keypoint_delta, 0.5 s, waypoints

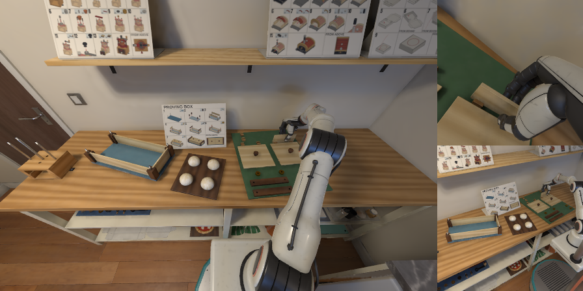R 463 669 777, 1 100 -5, -9 5 99, 26, tips 22 43 176, 33 90 178, 9 90 178, -14 57 94, -30 56 85. Base. Head 0 44. Camera 1615, 0 70 72, 100 0 0

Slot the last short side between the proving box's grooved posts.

R500500500499501515501500485t500508501i500491500m500491500r500500500l500500499 B500500500
